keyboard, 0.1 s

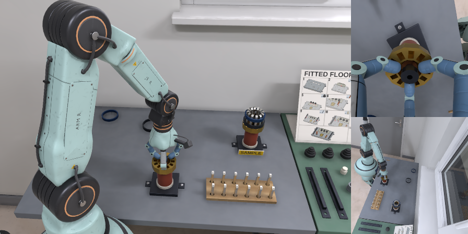R -44 766 735, 0 100 0, -86 0 -50, 32, tips 0 -24 133, 21 12 132, -21 12 133. Base. Camera 1755, 0 62 79, 100 1 0

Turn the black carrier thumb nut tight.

> x2 thumb 0 2 1 index -1 -1 0 middle 2 -1 0
